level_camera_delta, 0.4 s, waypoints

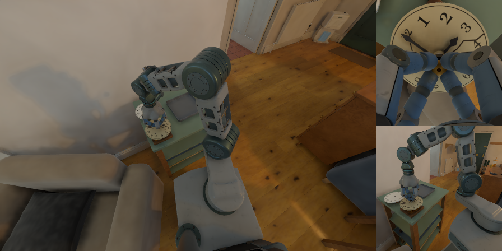R -173 601 417, 0 100 0, 37 0 -93, 13, tips 0 -16 156, 16 0 157, 0 16 157, -16 0 157. Base. Camera 712, 0 83 56, 100 0 0

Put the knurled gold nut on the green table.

R506477502501501500488t500506497i488500494m500489494r512500494 B500500500
